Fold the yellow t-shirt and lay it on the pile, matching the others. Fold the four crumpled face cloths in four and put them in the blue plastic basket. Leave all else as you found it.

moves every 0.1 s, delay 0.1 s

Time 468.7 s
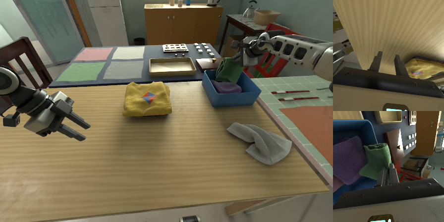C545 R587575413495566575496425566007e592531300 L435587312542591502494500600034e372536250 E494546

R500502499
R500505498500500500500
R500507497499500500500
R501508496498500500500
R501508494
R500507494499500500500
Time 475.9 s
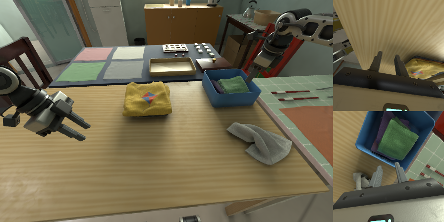C545 R588577371499597522570485570035e605520288 L435587312542591502494500600034e372536250 E494546

R489505477494516502500
R488506476494516502500
R488506476494516503500
R488506477494515502500
R489507479496514501500
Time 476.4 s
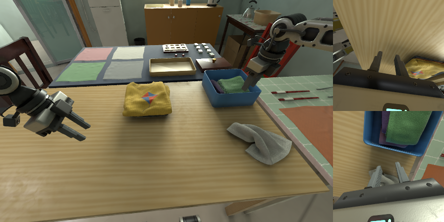C545 R582580358499599512588495547038e609519285 L435587312542591502494500600034e372536250 E494546

R490508480497513501500
R490509481497511500500
R490510482498511499500
R490513483498511499500
R490515483498511499500e501501499
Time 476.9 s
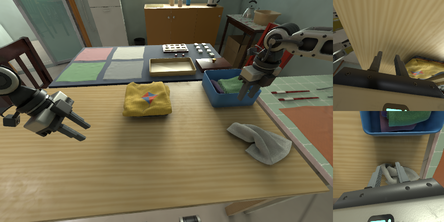C545 R576584348501600506597497525038e611520282 L435587312542591502494500600034e372536250 E494546

R490517483498511499500e501500499
R490517483499511499500
R491518484498510499500
R491518485498509499500
R492517487499508499500
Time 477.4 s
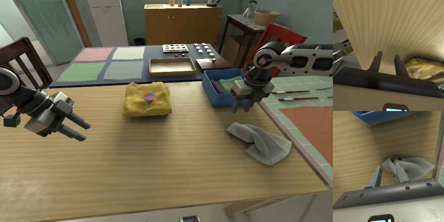C545 R571594338504600502600496505038e611522282 L435588312542591502494500600034e372536250 E494546

R493515489499507499500
R495511492499506499500
R496508494499504499500
hold
R499501499
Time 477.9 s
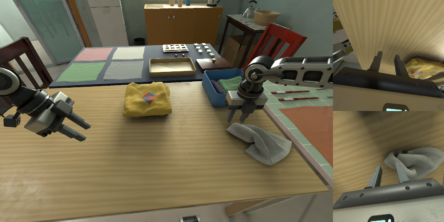C545 R567601333506600500600494493038e611524283 L435588312542591502494500600034e372536250 E494546

hold
hold
R500503501500501500500
R500507500
R499511500500501500500
R499513500500502500500
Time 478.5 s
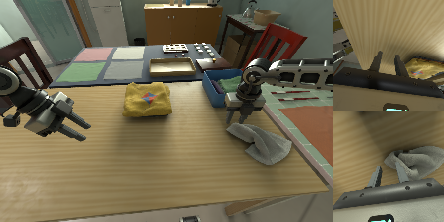C545 R567603333506600499599494492038e610525284 L435588312542591502494500600034e372536250 E494546

R499515500
R499516500500502500500
R499517499500502499500
R499516500500502500500
R499515500500502500500
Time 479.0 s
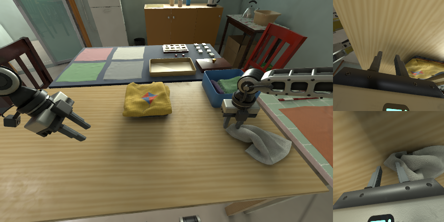C545 R566611333507600499599493488038e609528286 L435588312542591502494500600034e372536250 E494546

R499513500500502500500e496502503
R499511499e496501504
R499510499500501500500
R499510499
hold
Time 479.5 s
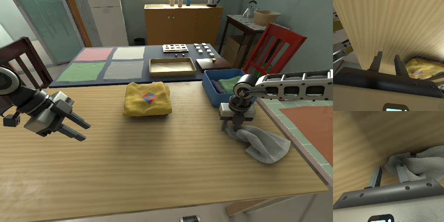C545 R566615334508600499599492486039e607528288 L435587312542591502494500600034e372536251 E494546

hold
R499506498499500499500
R500504498499500495500
R500505499498500492500
R500505499498500491494
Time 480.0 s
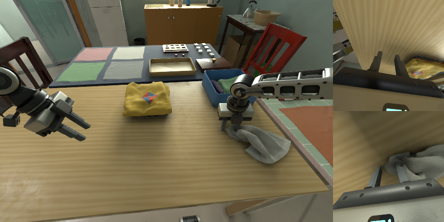C545 R566615333514599498598486485039e605528290 L435587312542591502494500600034e372536251 E494546

R502504499499500494500
R503503498500500497493
R504502498
R503502498499500501490
R504502498500500503490
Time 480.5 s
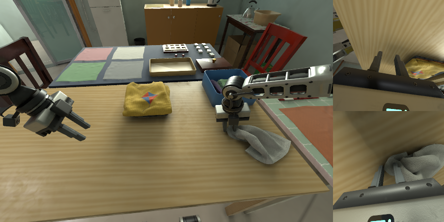C545 R567615333525597497596475486026e601528293 L435587312542591502494500600034e372536250 E494546

R504501499500500504493
R505500499500500505500
R505501499501500505495
R505501499501500504495
R505501499500500503500
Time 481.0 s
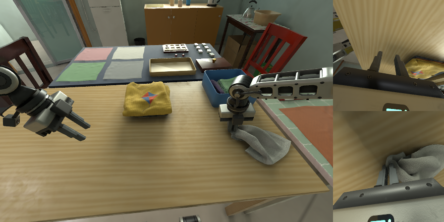C545 R569615332518598498597482486007e605528290 L435587312542591502494500600034e372536250 E494546

hold
hold
hold
R501496499500500501500
R502489498500500502500
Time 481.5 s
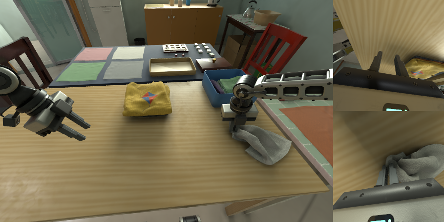C545 R570615332516599498598484486007e607528288 L435587312542591502494500600034e372536250 E494546

R501482498501499503500
R501478498501499503500
R500474497500499503500
R500471497500499503500
R500470496501499504500
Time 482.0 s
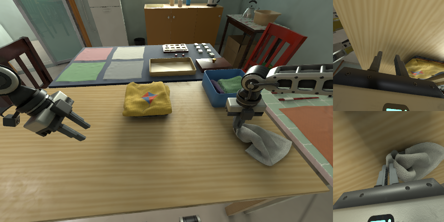C545 R570605331511599499598489487007e611525283 L435587312542591502494500600034e372536250 E494546

R501469496501499504500e509488486
R501470497500499503500e506489489 Le500495499
R500471497500499502500
R500472497500499502500
R499472496500499502500
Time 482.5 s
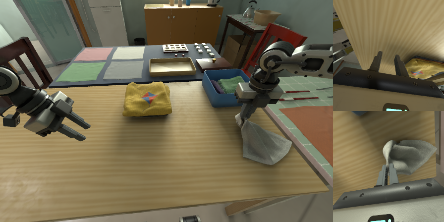C545 R570589329506600500599494489007e615520276 L435587312542591502494500600034e372535250 E494546

R497472496500499501500
R496471497500499501500
R495470496500498501500
R494469496500498502500
R493470496
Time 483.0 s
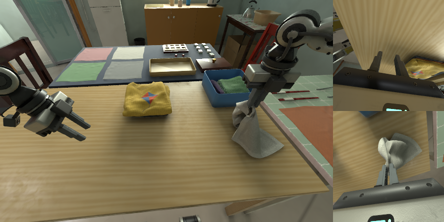C545 R569573327503600501600497491007e616517274 L435587312542591502494500600034e372535250 E494546

R493471496500499501500
R491471496500498501500e496487501
R491471496
R490473496500499501500
R490475497500499501500
